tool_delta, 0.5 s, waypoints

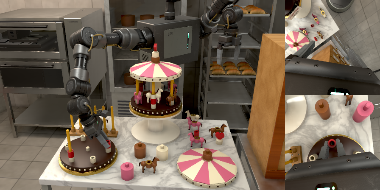R -168 679 1029, 50 87 0, -1 0 -100, 23. L 404 392 1300, 0 100 0, 83 0 56, 110. Base. Camera 755, -1 40 92, 100 2 0

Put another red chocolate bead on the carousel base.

R500500500500500500514 L500500500 B500500500
